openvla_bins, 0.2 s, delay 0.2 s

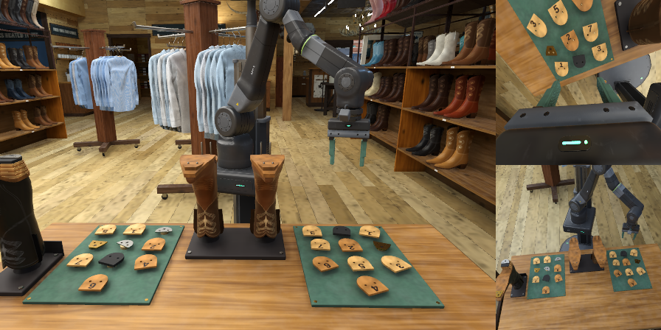R 287 -12 955, 3 96 28, -94 -7 33, 71. Base. Camera 1209, -1 -96 -28

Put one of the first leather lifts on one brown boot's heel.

143 162 138 128 132 127 165 128 128 128
